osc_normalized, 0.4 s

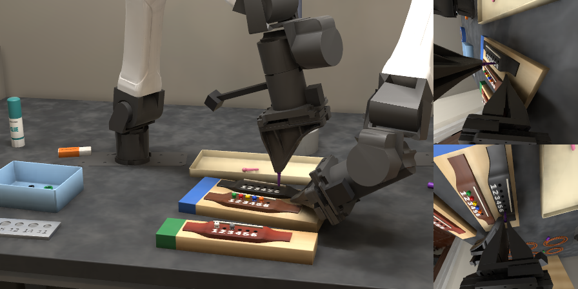R 264 -43 69, 9 25 -97, -94 34 0, 6. L 293 -15 26, -29 -78 -55, 19 52 -84, 0. Camera 1317 -111 477, -94 -2 -34, -2 100 -1

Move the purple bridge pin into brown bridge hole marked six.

[0.198, -0.073, 0.043, 0.017, -0.036, 0.003, 0.91, 0.000, 0.000, 0.000, 0.000, 0.000, 0.000, 1.00]
